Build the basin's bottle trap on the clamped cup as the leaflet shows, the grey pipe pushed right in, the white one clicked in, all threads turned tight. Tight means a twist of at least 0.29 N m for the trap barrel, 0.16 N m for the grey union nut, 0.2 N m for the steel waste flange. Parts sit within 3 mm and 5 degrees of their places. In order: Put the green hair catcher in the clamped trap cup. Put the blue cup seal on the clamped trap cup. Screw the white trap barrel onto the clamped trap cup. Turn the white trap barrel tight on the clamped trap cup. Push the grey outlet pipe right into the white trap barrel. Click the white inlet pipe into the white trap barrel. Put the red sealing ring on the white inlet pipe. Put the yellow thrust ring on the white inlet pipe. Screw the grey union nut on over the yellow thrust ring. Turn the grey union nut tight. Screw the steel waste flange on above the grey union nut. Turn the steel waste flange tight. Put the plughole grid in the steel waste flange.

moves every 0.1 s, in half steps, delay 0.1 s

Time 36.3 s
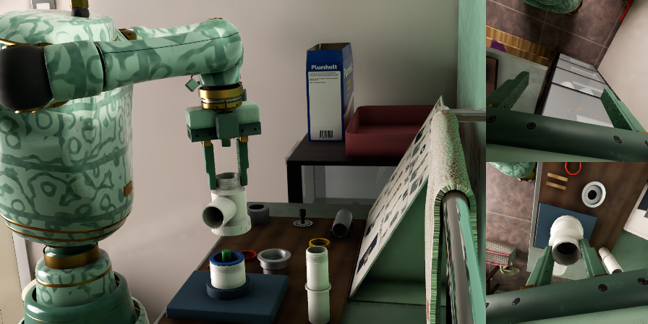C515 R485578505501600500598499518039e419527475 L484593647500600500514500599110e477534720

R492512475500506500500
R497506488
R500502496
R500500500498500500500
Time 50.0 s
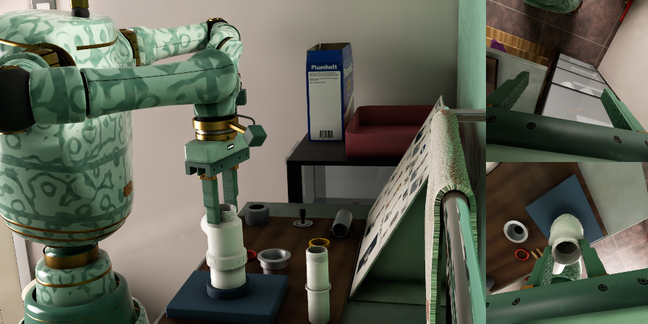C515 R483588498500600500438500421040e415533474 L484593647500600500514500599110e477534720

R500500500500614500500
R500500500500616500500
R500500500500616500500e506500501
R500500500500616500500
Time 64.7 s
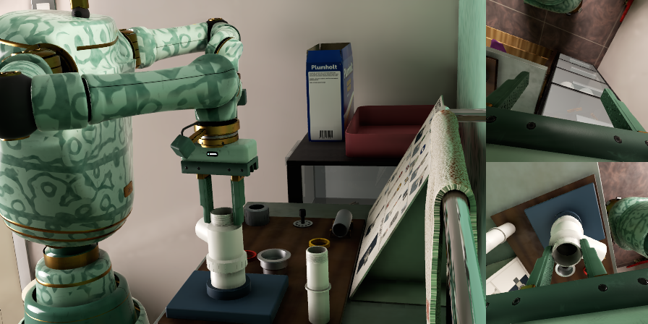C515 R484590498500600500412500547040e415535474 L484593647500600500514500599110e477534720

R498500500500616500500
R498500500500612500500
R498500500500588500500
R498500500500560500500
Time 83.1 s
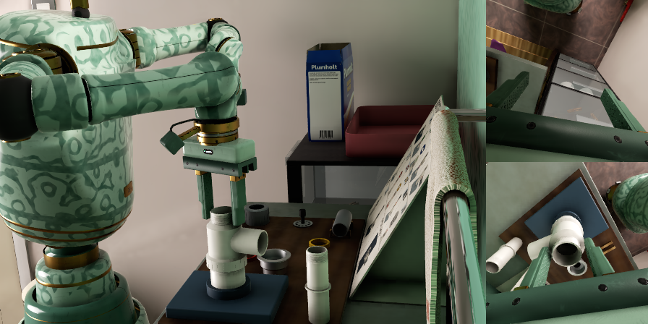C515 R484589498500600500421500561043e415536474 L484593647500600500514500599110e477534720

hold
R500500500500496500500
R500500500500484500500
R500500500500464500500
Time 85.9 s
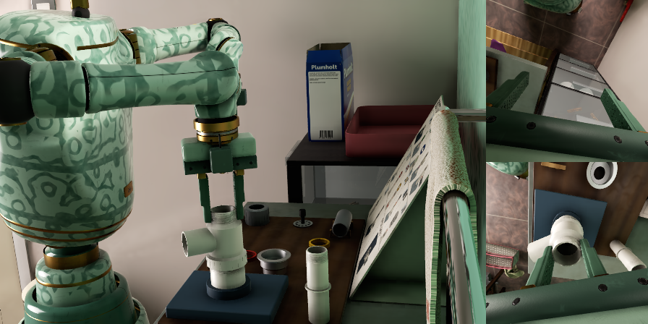C515 R484589498500600500599500514039e415530474 L484593648500600500514500599110e477534720

hold
hold
hold
R498498500500504500500
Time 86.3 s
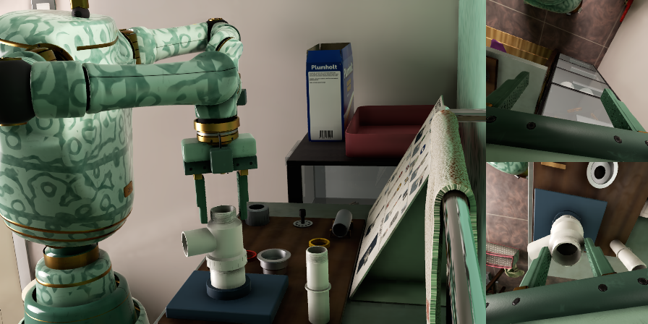C515 R484589498500600500599500514051e415530474 L484593647500600500514500599110e477534720

R498498500500518500500
R500500500500536500500
R500500500500564500500
R500498500500590498500
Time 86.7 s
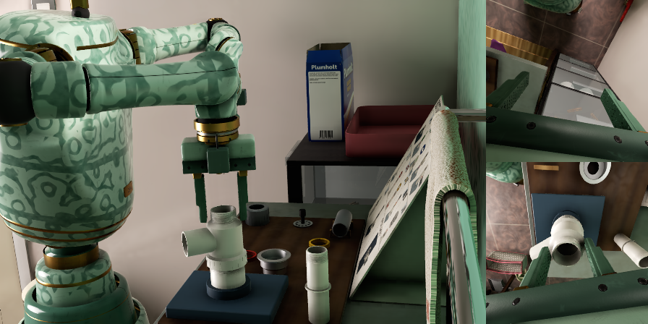C515 R484589498500600500600500495051e415531474 L484593647500600500514500599110e477534720

R500498500500606498500
R498500500500610500500
R498500500500610500500e500498500
R500498500500610500500
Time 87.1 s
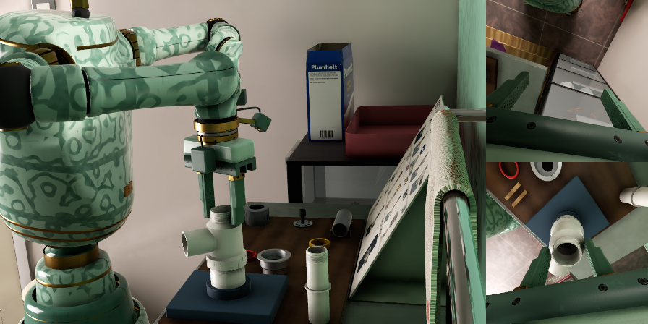C515 R484589498500600500560500420051e415532474 L484593647500600500514500599110e477534720

R500498500500610500500
R498500500500610500500
R498500500500610500500
R500498500500610500500
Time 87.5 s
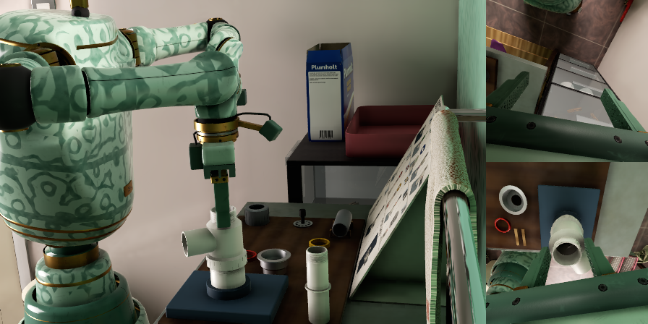C515 R484589498500600500494500400051e415532474 L484593647500600500514500599110e477534720

R500498500498612500500
R498500500498610500500
R498500500500608498500
R500500500500608498500e496498498
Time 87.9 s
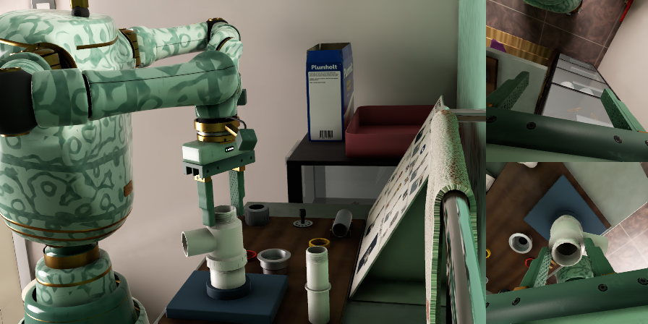C515 R484589498500600500423500437051e415534474 L484593647500600500514500599110e477534720

R500498500500610500500
R500498500500610500500
R498500500500608500500
R498498500500602500500
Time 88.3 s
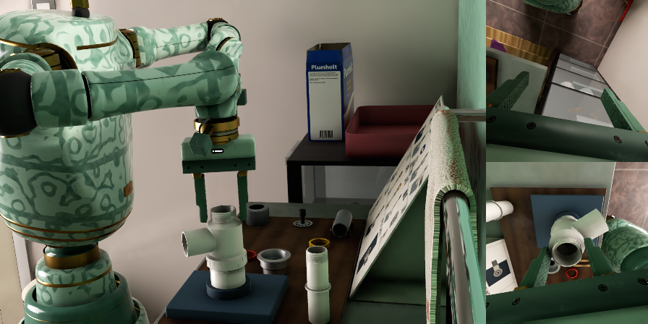C515 R484589498500600500401500512051e415534474 L484593647500600500514500599110e477534720

R498498500500578500500
R500500500500552500500
R500500500500526500500
R500500500500508500479
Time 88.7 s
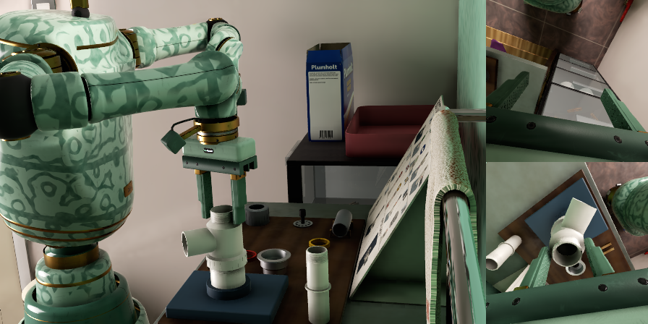C515 R484589498500600500419500559051e415535474 L484593647500600500514500599110e477534720

hold
hold
hold
R500498500500496500500
R500498500500484500500
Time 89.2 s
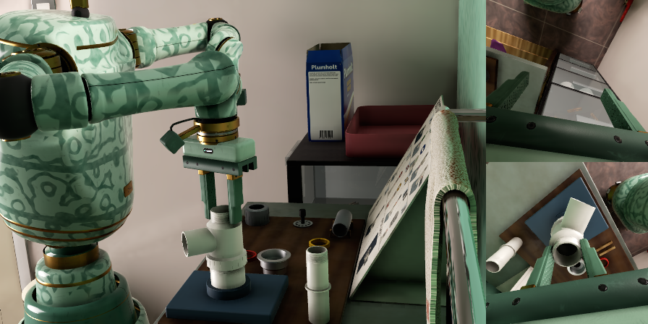C515 R484589498500600500420500560039e415535474 L484593647500600500514500599110e477534720

R500498500500464500500
R500498500500434500500
R500498500500408500500
R498498500500396500500e500490500
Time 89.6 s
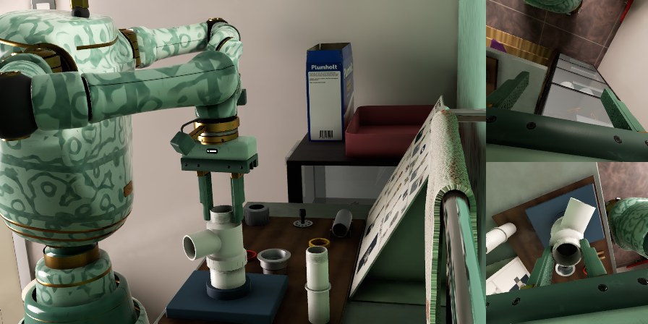C515 R484589498500600500404500528039e415535474 L484593647500600500514500599110e477534720

R498498500500392500500
R498498502500390500500
R498498502500390500500
R498498502500390500500
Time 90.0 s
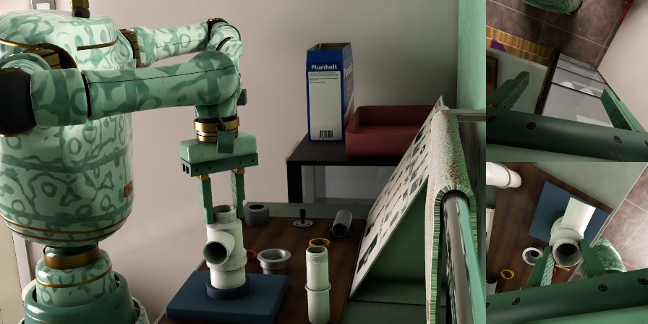C515 R484589498500600500413500451039e415534474 L484593647500600500514500599110e477534720

R498498500500390502500
R498498500500388502500
R498498500500390502500e500490500
R498498500500390502500
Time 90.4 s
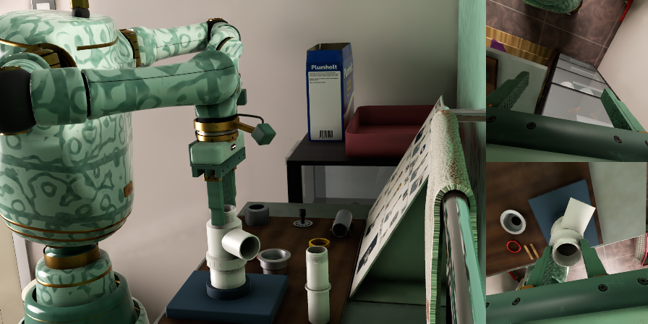C515 R484589498501600500486500401039e415533474 L484593647500600500514500599110e477534720

R498498500500390502500
R498498500498390500500
R498498500498390500500
R498498500498390500500
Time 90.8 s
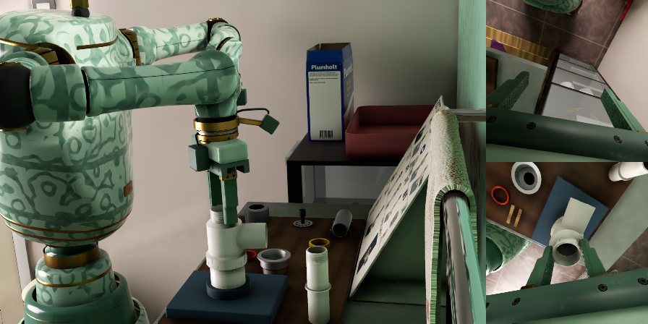C515 R484589498501600500555500416039e415532474 L484593647500600500514500599110e477534720

R498498500498390500500
R498498498498392500500e502486500
R498498498498398500500
R498498498498422500500
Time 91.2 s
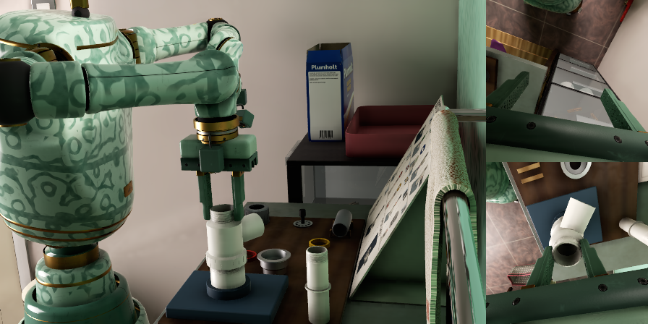C515 R484589498500600500599500489039e415530474 L484593648500600500514500599110e477534720

R498498498498448500500
R500498498498474500500
hold
hold
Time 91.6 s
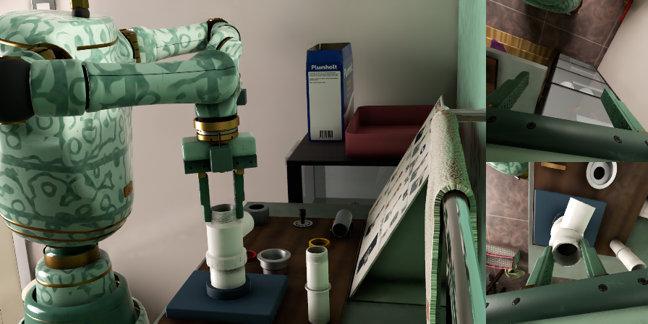C515 R484589498500600500599500514039e415530474 L484593647500600500514500599110e477534720

R500498498498500500512
hold
hold
R498500500
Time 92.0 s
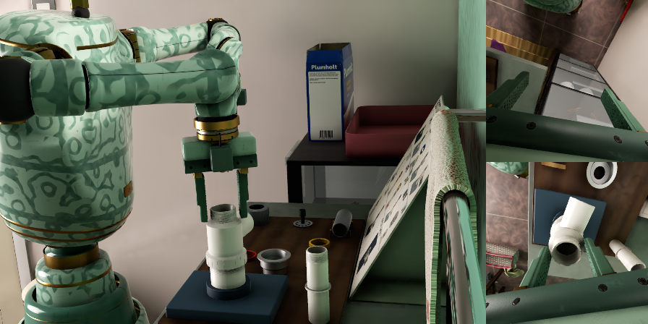C515 R484588498500600500599500514051e415530474 L484593647500600500514500599110e477534720

R498500502500504500500
R498500500500518500500
R498500500500536500500
R500498500500566500500
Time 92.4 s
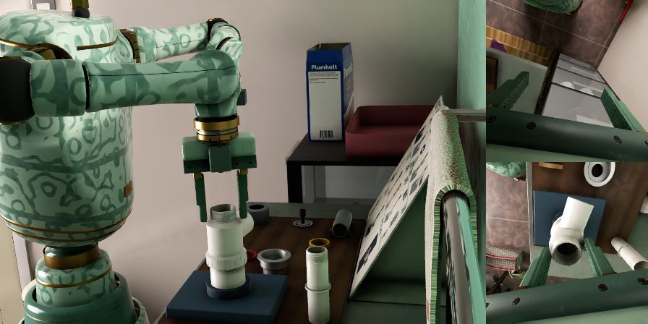C515 R484589498500600500600500505051e415530474 L484593647500600500514500599110e477534720

R500498500500592500500
R500500500500604500500
R500498500500610498500
R498498500500610498500
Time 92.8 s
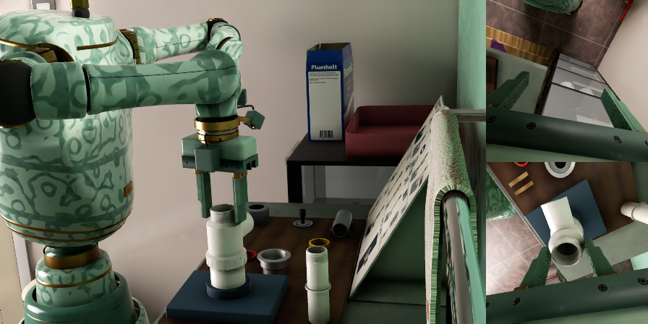C515 R484589498500600500582500442051e415531474 L484593647500600500514500599110e477534720

R498500500500612500500
R498500500500612500500
R500500500500610500500e502498500
R500498500500610500500
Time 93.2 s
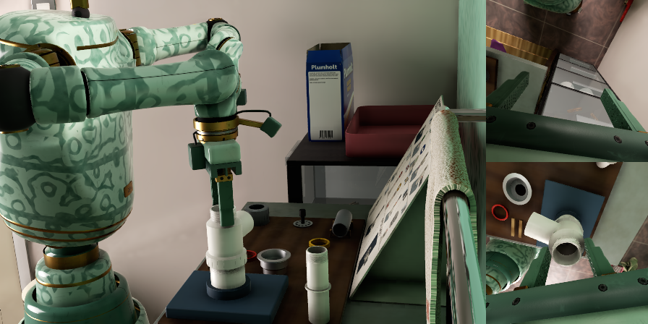C515 R484589498500600500513500401051e415533474 L484593647500600500514500599110e477534720

R500498500500610500500
R498498500500610500500
R498500500498610500500
R500500500498610500500
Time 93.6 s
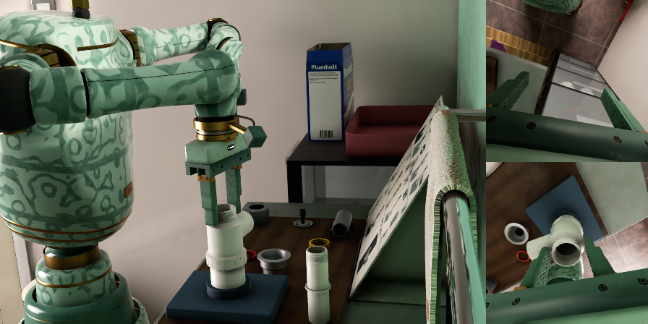C515 R484588498500600500437500423051e415533474 L484593647500600500514500599110e477534720

R500498502500610500500
R498498500500608500500
R498500500500604500500e500500500
R500500500500580498500
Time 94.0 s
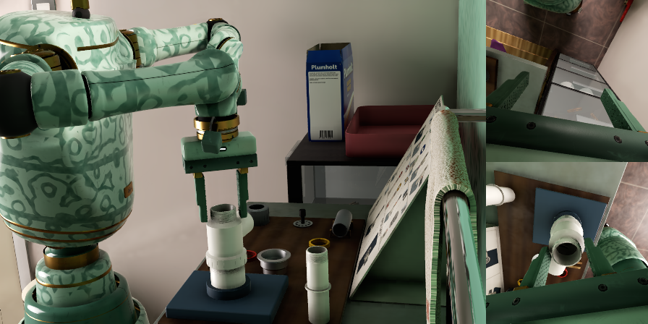C515 R483589498500600500400500492051e415535474 L484593647500600500514500599110e477534720

R500498500500552498500
R498500500500526500500
R498500500500508502479
hold
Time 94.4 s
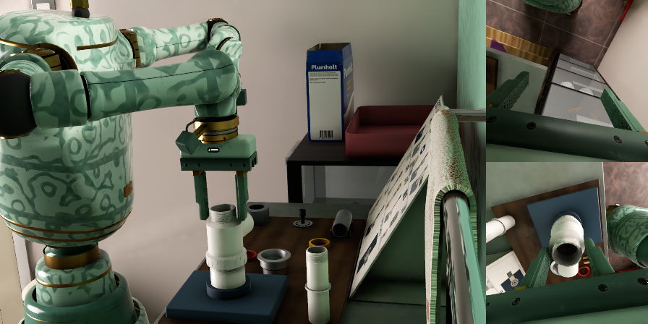C515 R484589498500600500403500526051e415535474 L484593647500600500514500599110e477534720

hold
hold
R500498502500496500500
R500498502500484500500
R500498502500464500500
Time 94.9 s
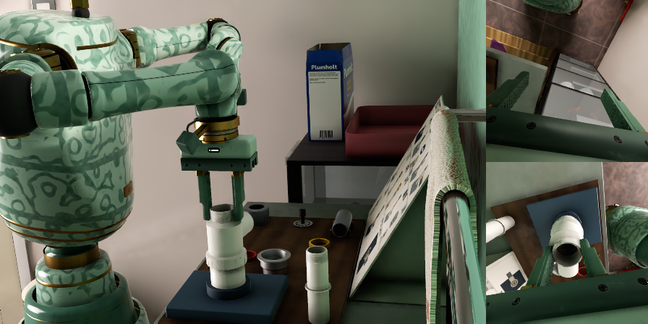C515 R484589498500600500403500525039e415535474 L484593647500600500514500599110e477534720

R498498502500434500500
R498498502500408500500
R498498502500394500500
R498498502500390500500
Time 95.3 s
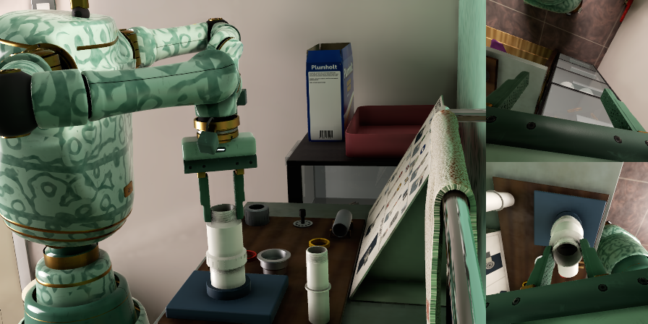C515 R484589498500600499404500470039e415534474 L484593647500600500514500599110e477534720

R498498502500390500500e500490500
R498498502500388500500
R498498500500390502500
R498498500500388502500
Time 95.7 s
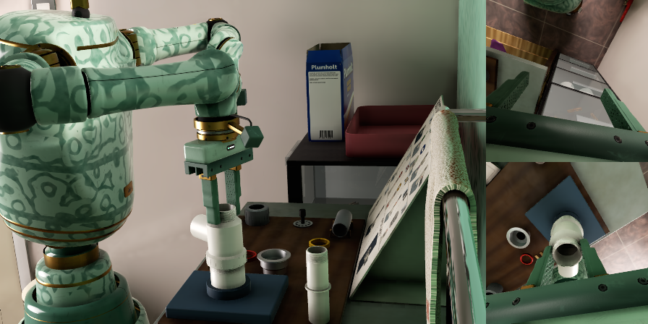C515 R484588498501600499456500410039e415533474 L484593647500600500514500599110e477534720

R498498500500388502500
R498498500500390502500
R498498500500390502500
R498498500500388502500e500488500
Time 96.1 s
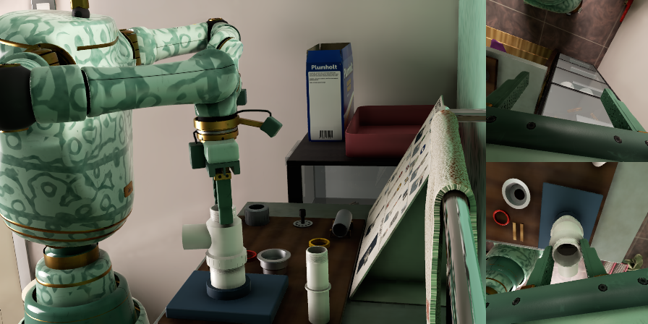C515 R484588498501600500526500403039e415532474 L484593647500600500514500599110e477534720

R498498500498392502500
R498498500498390502500
R498498498498390500500
R498498498498396500500
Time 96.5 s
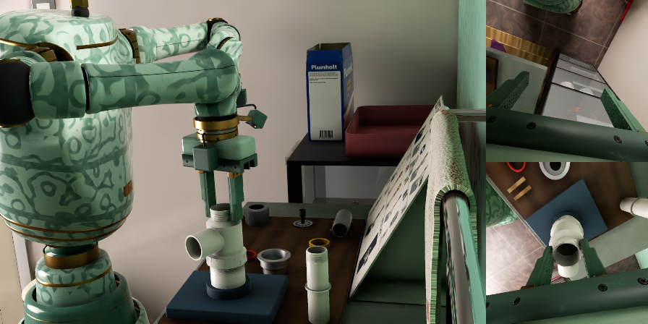C515 R484588498501600500588500452039e415531474 L484593647500600500514500599110e477534720

R498498498498420500500
R498498498498448500500
R500498500498474500500
hold
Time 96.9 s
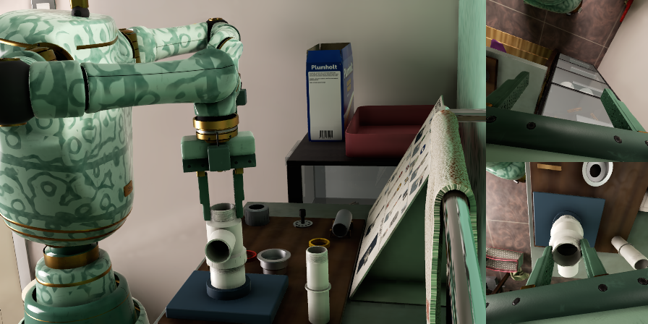C515 R484588498501600500600499510039e415531474 L484593647500600500514500599110e477534720

hold
hold
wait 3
R498498498500498500500
R498498498500492500500
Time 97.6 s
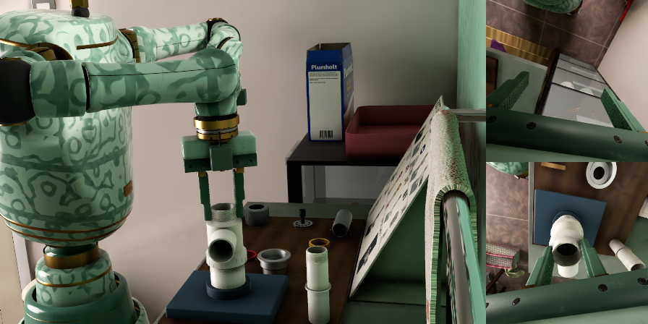C515 R484588498500600500599500514039e415530474 L484593647500600500514500599110e477534720

R500498498498484500500
R500500500498470500500
R500500500498462500500
R498498500498466500500
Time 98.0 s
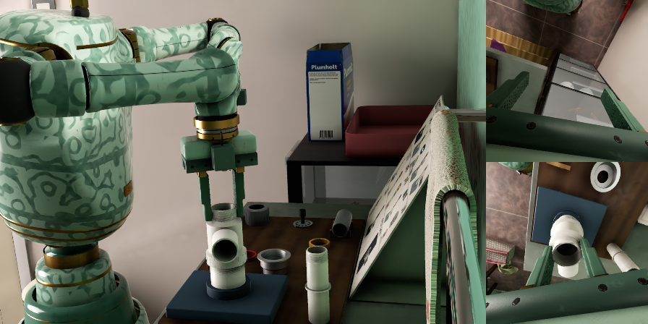C515 R484588498500600500597500526039e415530474 L484593648500600500514500599110e477534720

R498498498500476500500
R500498498500488500500
R500496500
R500494500
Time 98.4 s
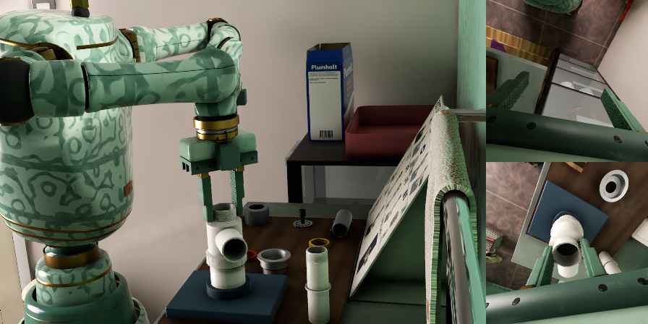C515 R484588498500600501590500543039e415530474 L484593647500600500514500599110e477534720

hold
hold
hold
R498494500
R498488500
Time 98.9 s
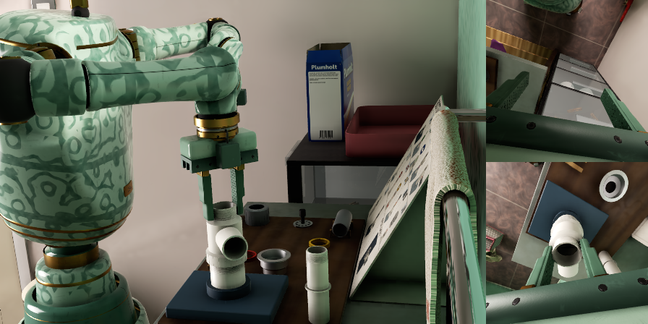C515 R484587498500600500590500543039e415530474 L484593647500600500514500599110e477534720

R498480500
R500472500
R500472500
R500478500
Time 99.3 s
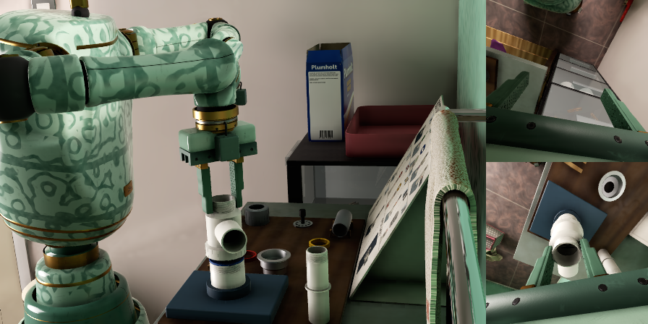C515 R484584498500600500590500543039e415529474 L484593647500600500514500599110e477534720

hold
hold
hold
R498502502500506500500
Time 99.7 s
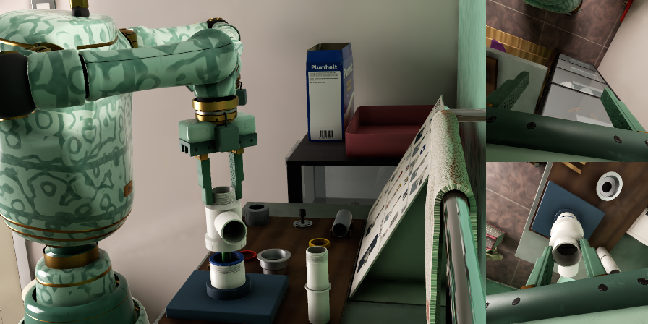C515 R484581498500600500590500543039e415528474 L484593647500600500514500599110e477534720

R498508502500516500500e500496500
R498514502500530498500
R500520502500540498500
R500524502500538500500
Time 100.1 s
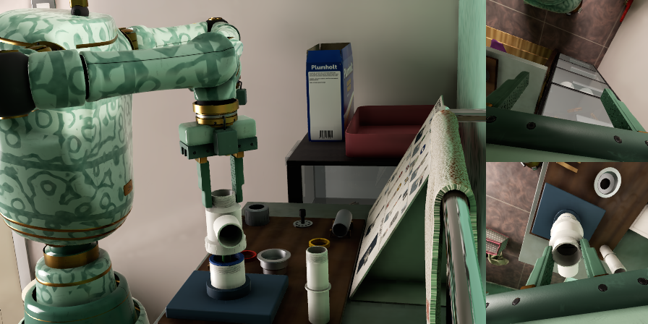C515 R484583498500600500595500532039e415528474 L484593647500600500514500599110e477533720

R500520502500530500500
R498516500500518500500
R498512500
R498508500
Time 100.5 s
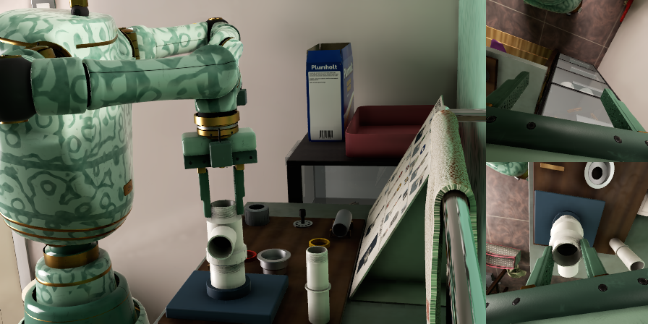C515 R484587498500600500599500511039e415530474 L484593647500600500514500599110e477533720

R498510500
hold
hold
R498508498
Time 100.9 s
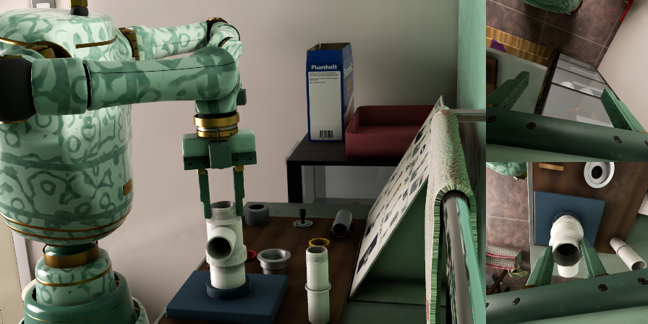C515 R484588499500600499600500510039e415530474 L484593648500600500514500599110e477533720

R500506498
R500502498
R500498496
R500496496
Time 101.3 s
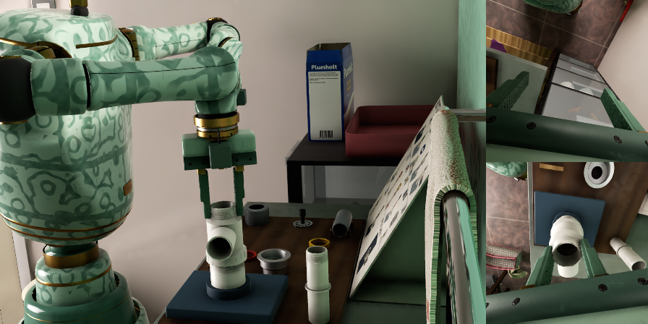C515 R484588498500600500600500510039e415530474 L484593647500600500514500599110e477533720

hold
hold
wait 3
R498500500
R498504500
